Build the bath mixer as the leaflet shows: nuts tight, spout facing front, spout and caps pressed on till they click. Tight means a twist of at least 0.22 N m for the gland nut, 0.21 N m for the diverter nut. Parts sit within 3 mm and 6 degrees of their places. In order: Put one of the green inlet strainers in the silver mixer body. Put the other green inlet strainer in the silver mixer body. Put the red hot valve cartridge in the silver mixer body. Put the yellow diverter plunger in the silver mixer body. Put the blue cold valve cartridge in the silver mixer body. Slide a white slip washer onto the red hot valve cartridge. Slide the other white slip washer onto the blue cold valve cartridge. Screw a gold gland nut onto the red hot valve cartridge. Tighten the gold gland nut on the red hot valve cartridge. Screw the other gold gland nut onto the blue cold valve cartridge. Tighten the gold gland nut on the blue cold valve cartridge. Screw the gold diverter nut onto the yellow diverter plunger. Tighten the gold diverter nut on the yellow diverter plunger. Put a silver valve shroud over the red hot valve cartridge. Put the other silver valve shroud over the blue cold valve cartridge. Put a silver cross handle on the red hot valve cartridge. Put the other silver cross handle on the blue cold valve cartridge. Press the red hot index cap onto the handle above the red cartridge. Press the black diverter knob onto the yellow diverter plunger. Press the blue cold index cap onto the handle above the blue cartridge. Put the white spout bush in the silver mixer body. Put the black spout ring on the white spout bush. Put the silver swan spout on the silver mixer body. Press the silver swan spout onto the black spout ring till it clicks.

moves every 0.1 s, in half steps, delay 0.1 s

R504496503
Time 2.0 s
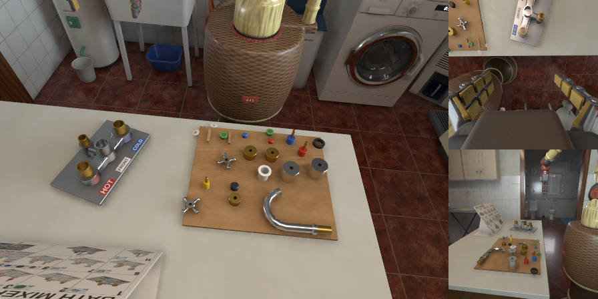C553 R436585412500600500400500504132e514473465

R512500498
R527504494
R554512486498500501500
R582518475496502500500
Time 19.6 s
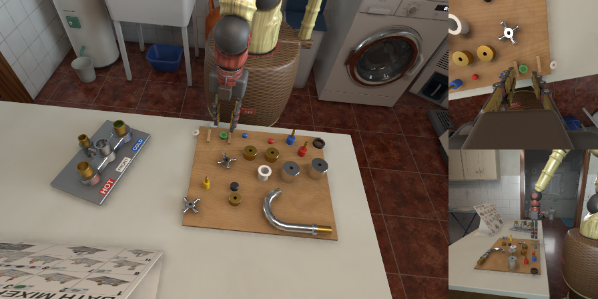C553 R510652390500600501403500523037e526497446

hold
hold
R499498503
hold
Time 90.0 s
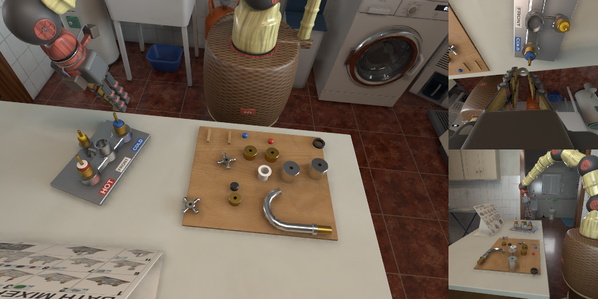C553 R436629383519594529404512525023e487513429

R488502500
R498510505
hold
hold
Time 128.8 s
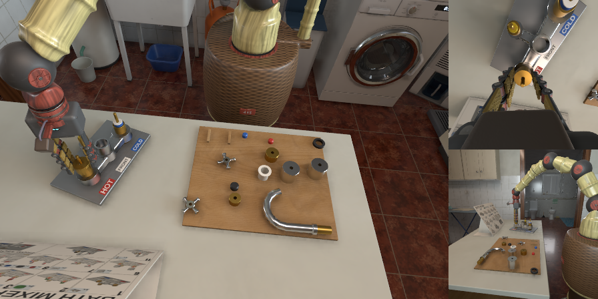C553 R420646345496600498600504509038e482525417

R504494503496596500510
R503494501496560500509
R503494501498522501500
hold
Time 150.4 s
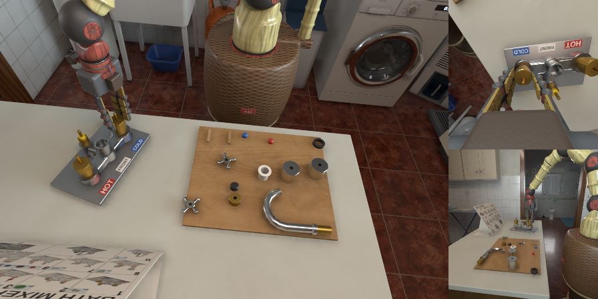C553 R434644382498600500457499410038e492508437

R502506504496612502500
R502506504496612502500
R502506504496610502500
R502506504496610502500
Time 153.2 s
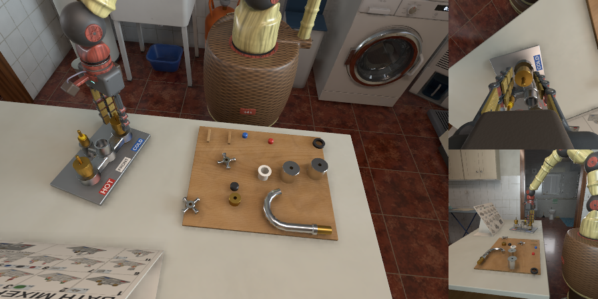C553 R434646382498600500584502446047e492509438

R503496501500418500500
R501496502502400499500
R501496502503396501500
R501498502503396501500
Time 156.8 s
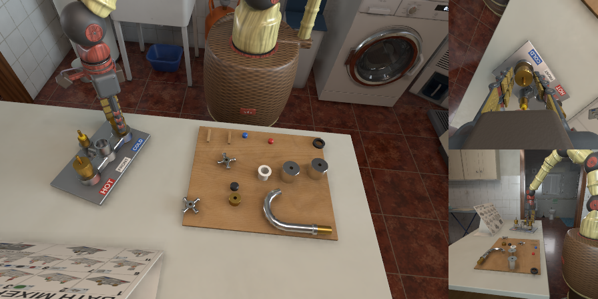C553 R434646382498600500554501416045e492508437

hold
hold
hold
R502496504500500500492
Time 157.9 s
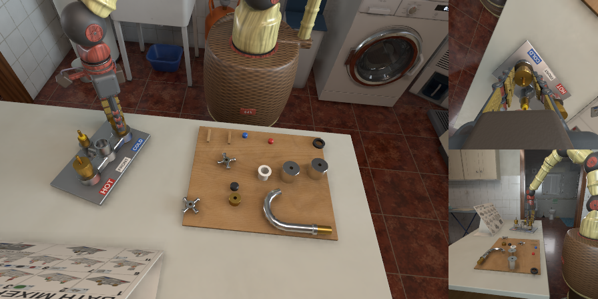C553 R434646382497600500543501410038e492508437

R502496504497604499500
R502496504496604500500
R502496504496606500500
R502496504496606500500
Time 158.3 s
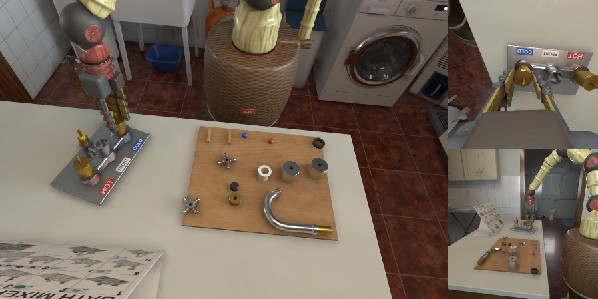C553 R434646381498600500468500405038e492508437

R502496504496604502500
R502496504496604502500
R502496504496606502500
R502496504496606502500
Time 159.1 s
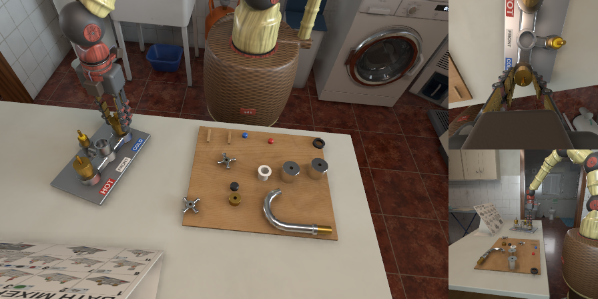C553 R434646382498600500405499531038e492508437

R502496504498606501500
R502496504496606502500
R502496504496604502500
R502496504497604499500
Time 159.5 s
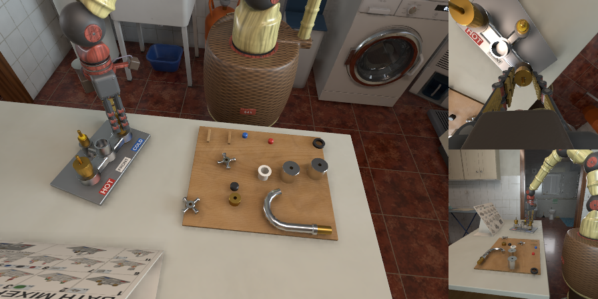C553 R434646382498600500455499589038e492508437

R502496504497606499500
R502496504496606500500
R502494504496604500500
R502494504494604501500
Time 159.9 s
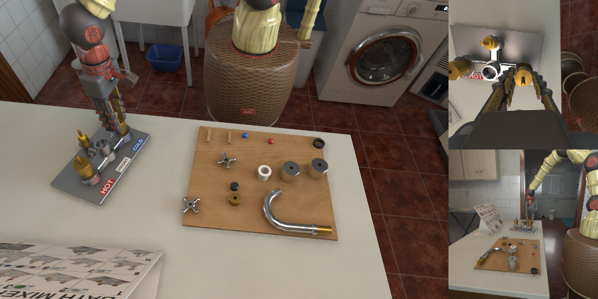C553 R434646382498600501531500595038e492509437

R502494504495606503500
R502494504496606502500
R502494504496606502500
R502494504496606502500
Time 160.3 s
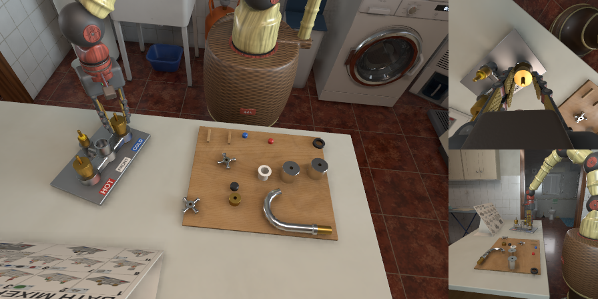C553 R434646382499600500589501546038e492509437

R502494504497604504500
R502494504499604503500
R502494504499598503510
R502494504499562503509
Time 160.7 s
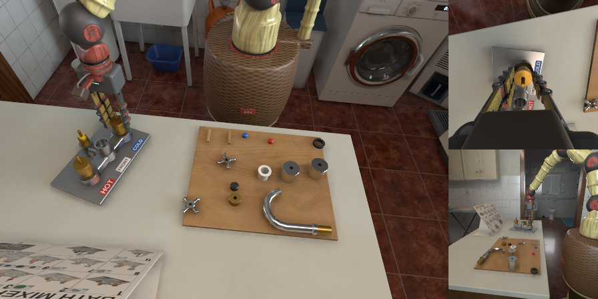C553 R434646382499600500596501470038e492509438

R502494504499524503500
hold
hold
hold
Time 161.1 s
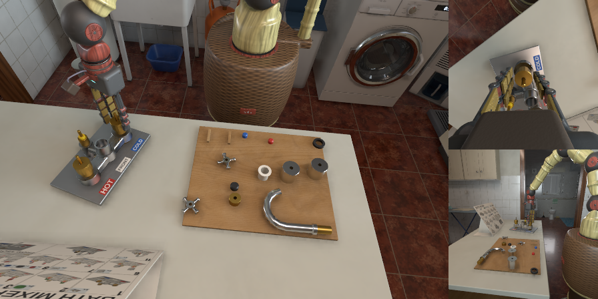C553 R434646382498600500583502445047e492508438

R502496499500492500500
R503496501500456500500
R501496502503418501500
R502496504503400501500
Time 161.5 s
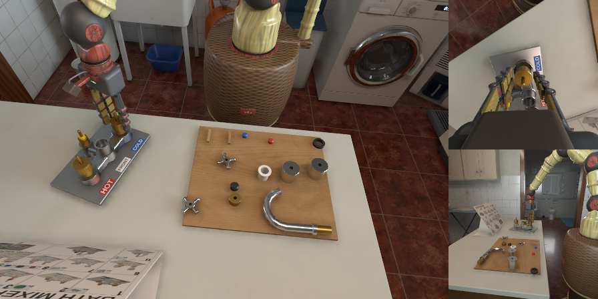C553 R434646382498600499590502457047e492508438

R503496501502396499500
R501496502502396499500
R501496502503396501500
R502496504503396501500
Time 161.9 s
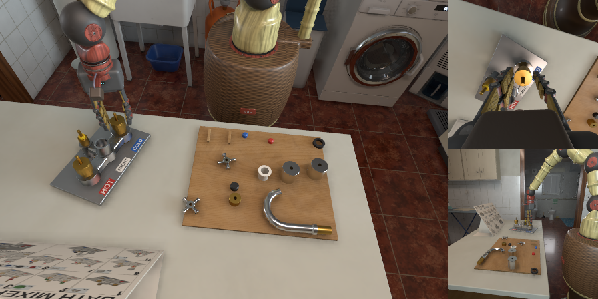C553 R434646382498600500595502532047e492509437

R504496503502396499500
R504496503502398499500
R501498502501398502500
R501498502501396502500
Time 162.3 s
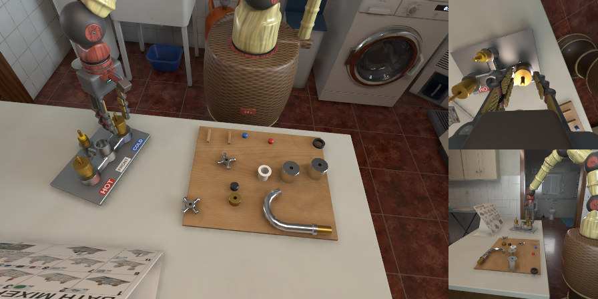C553 R434646382498600500545501589047e492508437

R502496504503396501500
R501496502503396501500
R503496501502396499500
R503496501502396499500
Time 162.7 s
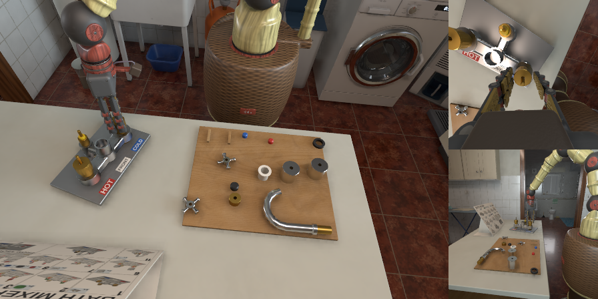C553 R434646382497600500469500595047e492508438

R501496502503396501500
R502498504503398501500
R504496503503398501500
R504496503503396501500
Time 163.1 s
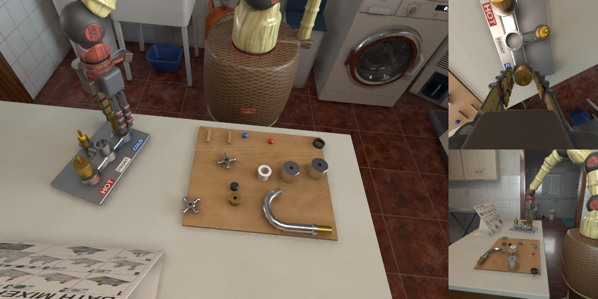C553 R434646382498600500411498546047e492508437

R501496502503396501500
R501498502502396499500
R501498502502396499500
R501496502501396502500
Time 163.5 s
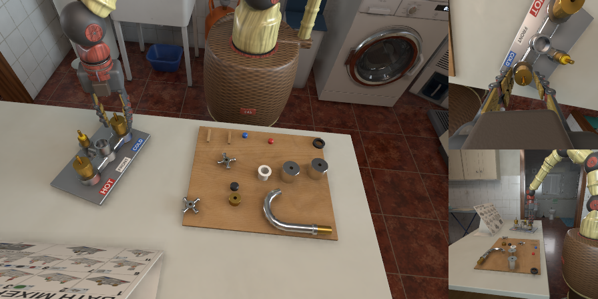C553 R434646382498600500405498469047e492508437

R503496501501396502500
R504496503503396501500
R504496503503396501500
R501496502502398499500
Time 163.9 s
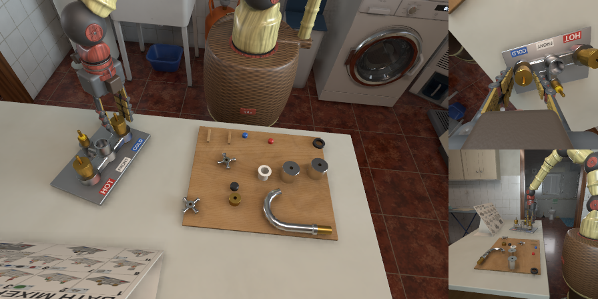C553 R434646382498600500454499411047e492508437

R501496502502398499500
R501496502503396501500
R504496503501402502500
R503496501500440500500
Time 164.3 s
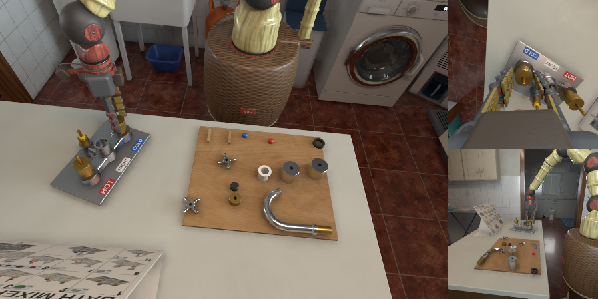C553 R434646382498600500530501405047e492508437

R501496502500480500500
hold
R504498503500500500484
R504496503
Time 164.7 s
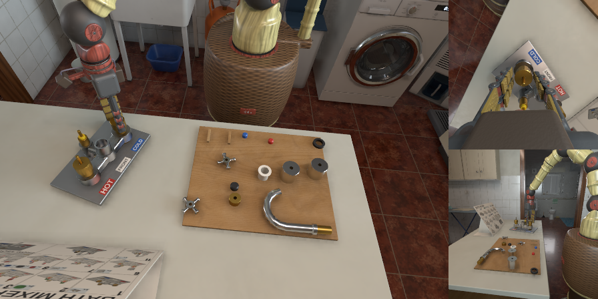C553 R434646382498600500554501416047e492508437

hold
R501496502
hold
hold
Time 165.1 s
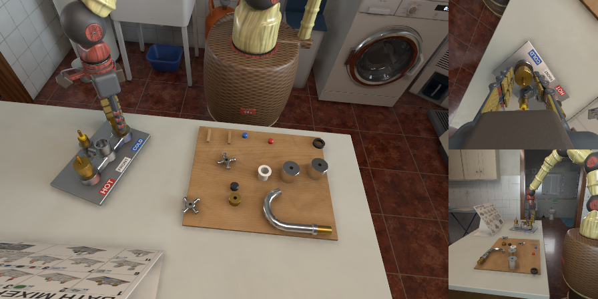C553 R434646382498600500554501416044e492508437

hold
hold
R501496502500500500492
hold
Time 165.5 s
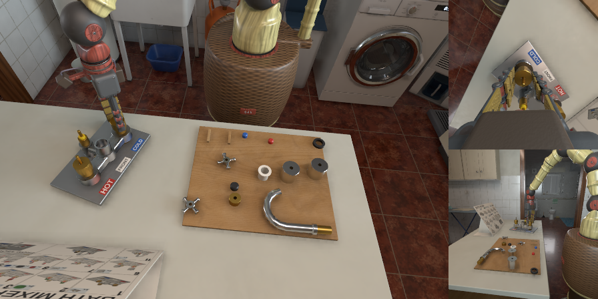C553 R434646382498600500554501416038e492508437

hold
hold
R501496502498544501500
R501496502498588501500
R502496504497602499500
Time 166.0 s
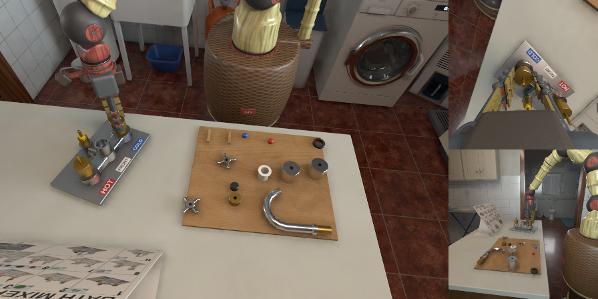C553 R434646382498600500543501410038e492508437

R502496504496604500500
R502496504496606500500
R502496504496606500500
R502496504496604500500
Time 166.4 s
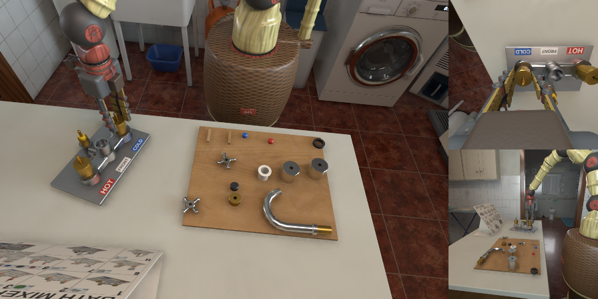C553 R434646381498600501459500409038e492508437

R502496504496604502500
R502496504496604502500
R502496504496606502500
R502496504496606502500
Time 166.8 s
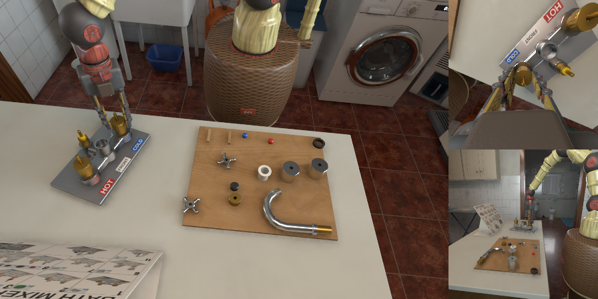C553 R434646381499600500407499464038e492508437

R502496504496604502500
R502496504496604502500
R502496504498604501500
R502496504498604501500
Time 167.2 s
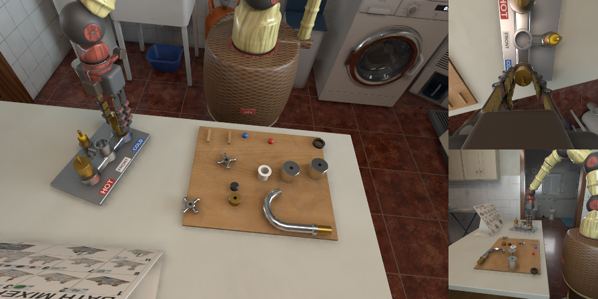C553 R434646381498600499409499541038e492508437

R502496504498604501500
R502496504498604501500
R502496504497604499500
R504496503497604499500
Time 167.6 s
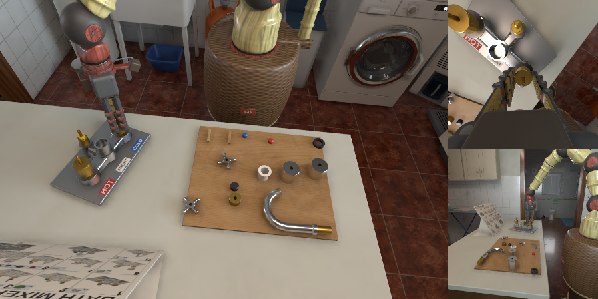C553 R434646382498600500464499593038e492508437

R504496503496604500500
R504496503496604500500
R504496503496604500500
R504496503496604500500
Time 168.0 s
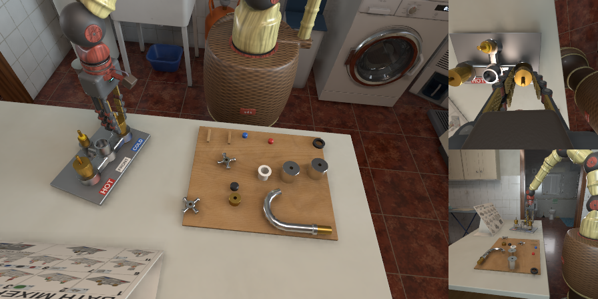C553 R434646382498600501540500592038e492508437

R504494503496604500500
R504494503496604502500
R504494503496604502500
R504494503496604502500
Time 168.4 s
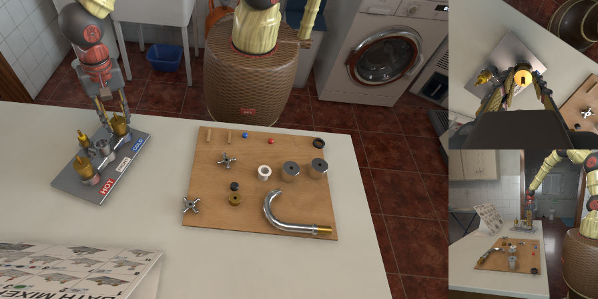C553 R434646382499600501593501537038e492509437

R502494504496604502500
R502494504497604504500
R502494504497598504510
R501494502499560503509
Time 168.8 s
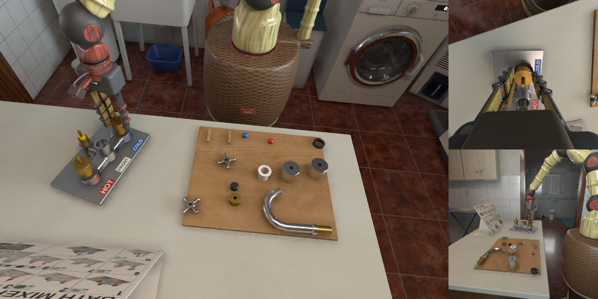C553 R434646382499600500592501461038e492509437

R501494502499522503500
hold
hold
hold
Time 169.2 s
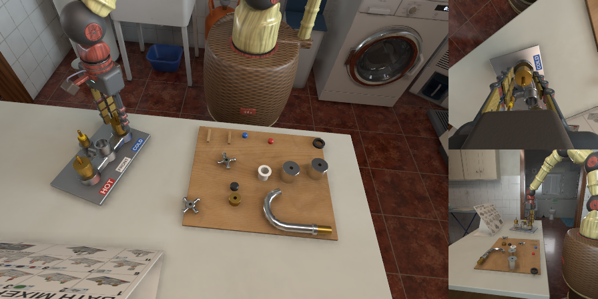C553 R434646382498600499583501445047e492508438

R503498501500492500500
R503496501502458499500
R502496504503422501500
R501496502501404502500
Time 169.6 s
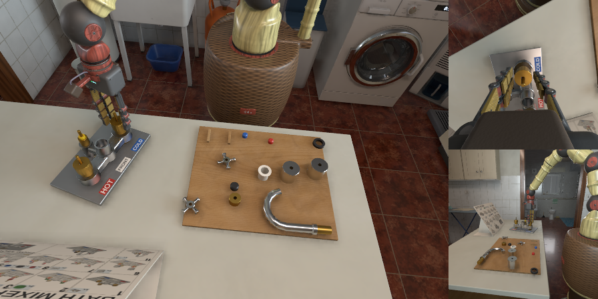C553 R434646382498600500590502456047e492508437

R504496503503402501500
R504496503503402501500
R503496501502402499500
R501496502502402499500
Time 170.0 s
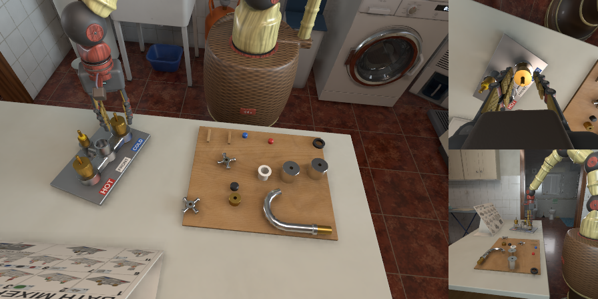C553 R434646382498600500593502536047e492508438

R501496502503402501500
R502498504503402501500
R504498503502402499500
R501496502502402499500
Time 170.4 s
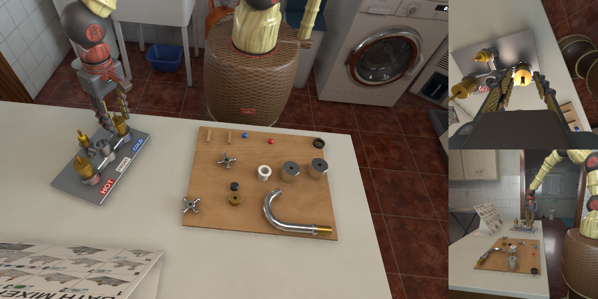C553 R434646382498600500545501590047e492508437

R501496502503402501500
R501496502501402502500
R504498503500408500500
R504496503502442499500
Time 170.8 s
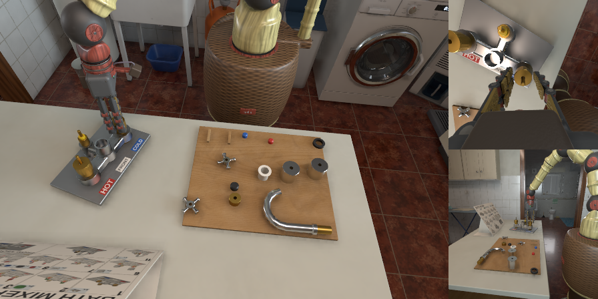C553 R434646382498600499473500596047e492508437

R501496502
hold
R501498502500500500480
R504496503
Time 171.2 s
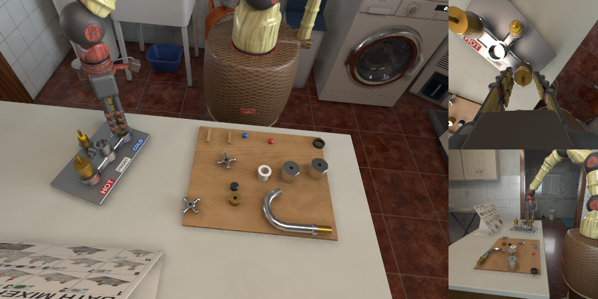C553 R434646382498600500457499590047e492508437

R504496503
hold
hold
hold
hold
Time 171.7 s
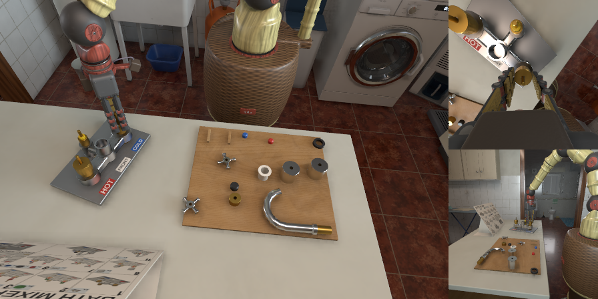C553 R434646382498600500457499590039e492508437

hold
hold
hold
hold
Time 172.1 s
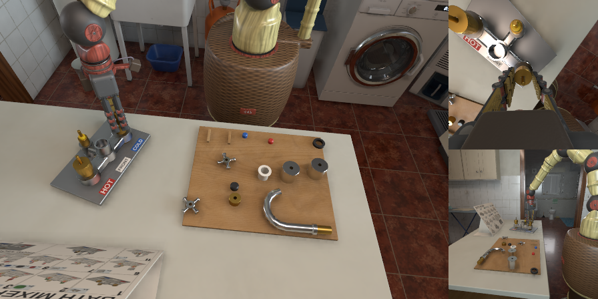C553 R434646382498600500457499590038e492508437

hold
R501496502498540501500
R501496502498580501500
R501496502496594502500
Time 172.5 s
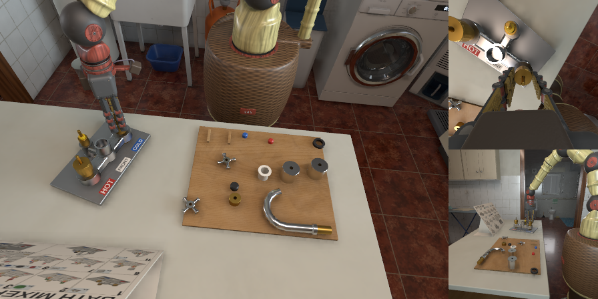C553 R434646382498600500476499597038e492508437

R501496502496594502500
R501496502496594500500
R501496502496594500500
R502496504496596502500
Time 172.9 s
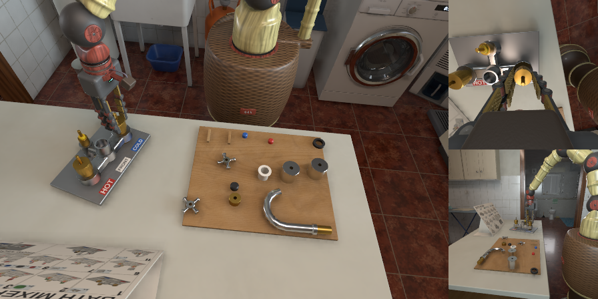C553 R434646382499600501545500589038e492509437

R502496504496592502500
R502496504496568502500
R502496504497546504500
R503496501500500500500
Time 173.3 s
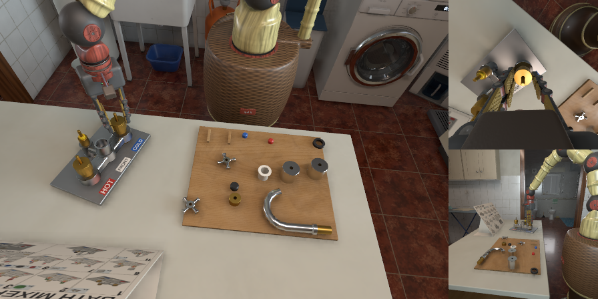C553 R434646382498600500586501551038e492509437

R503496501
hold
hold
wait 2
R503496501500506500500
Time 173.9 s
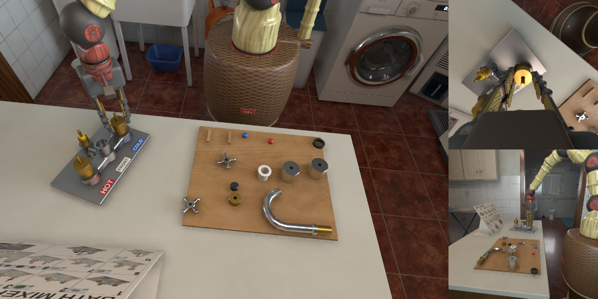C553 R434646382498600500585501553038e492509437

R503496501500514500500
hold
R503496501500506500500
hold
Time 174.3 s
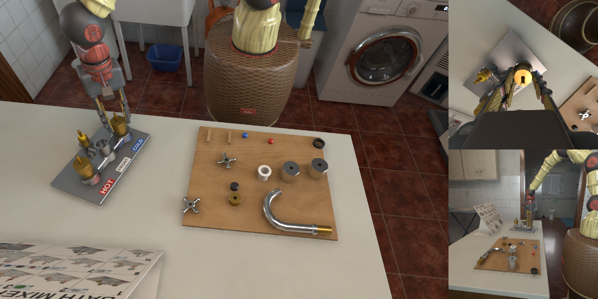C553 R434646382498600500587501549038e492509437

hold
R501496502500504500511
hold
hold
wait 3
